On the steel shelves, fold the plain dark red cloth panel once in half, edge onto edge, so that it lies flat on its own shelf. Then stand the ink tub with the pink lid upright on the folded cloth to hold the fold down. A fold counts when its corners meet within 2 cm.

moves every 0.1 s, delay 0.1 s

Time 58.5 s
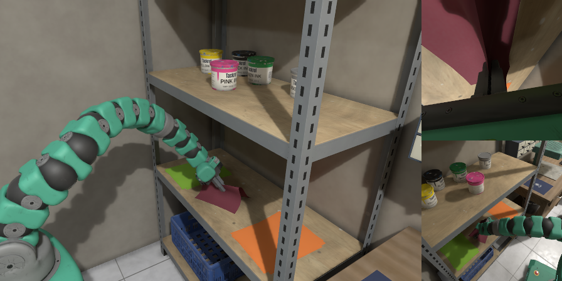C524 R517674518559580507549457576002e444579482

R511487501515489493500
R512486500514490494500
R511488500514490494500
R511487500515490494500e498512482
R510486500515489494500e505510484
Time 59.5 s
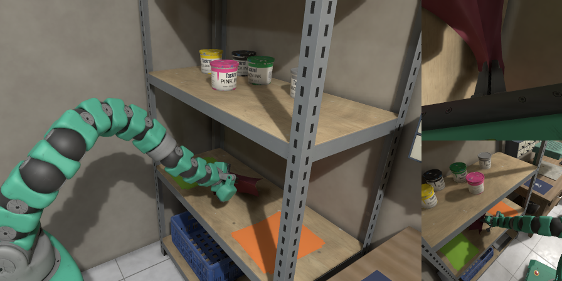C524 R528666516560548564510416553002e451588465

R497528481495499501500e506514495
R496524478489500503500
R496514480488500502500
R497512484489500502500
R498506490
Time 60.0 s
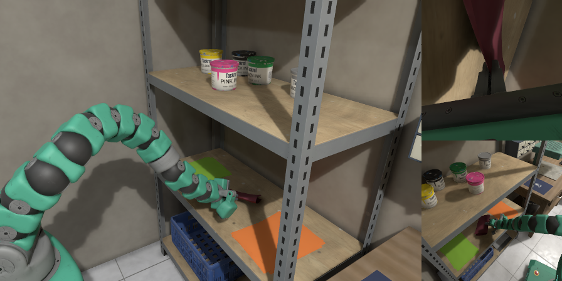C524 R526678506559556559511423563002e452592464

hold
hold
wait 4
R499498500
hold
R500498500
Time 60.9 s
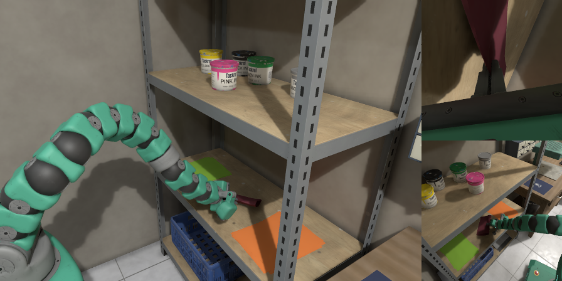C524 R525680504558560555512427567002e452591464

hold
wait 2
R501489508495500501540
R501481515490500502540
R500486510487500503540
R499496500484500503540
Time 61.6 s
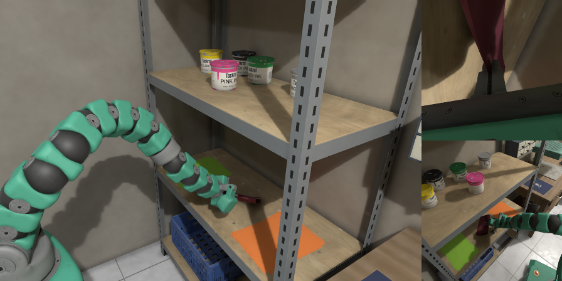C524 R526676508557566549513434574031e453582466

R499503494483500503527
R498505492483500503500
R497507492482500503500
R497507493482500503500
R498508495483501503500
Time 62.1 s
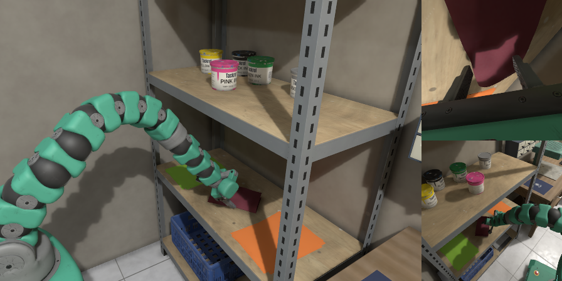C524 R526678505553580528516458590070e459576469

R498508495483501503500
R497508496482500503500
R497506496483500502500
R497497493485500499500
R498482489489501495500
